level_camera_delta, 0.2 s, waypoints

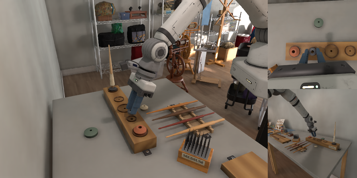R -18 366 563, -37 91 -18, -43 0 90, 27. Camera 1258, -1 45 89, 100 3 0

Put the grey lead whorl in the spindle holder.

R502511502500500500473
